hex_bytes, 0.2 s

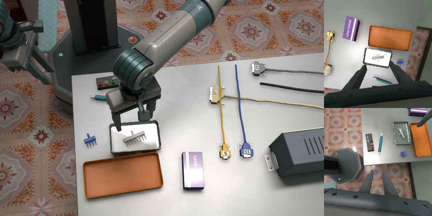R -277 888 554, 30 95 -1, -7 1 -100, 32. L -17 882 412, 0 100 0, -90 0 -44, 85. Camera 1020, 6 89 46, 100 -7 0

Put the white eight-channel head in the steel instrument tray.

done
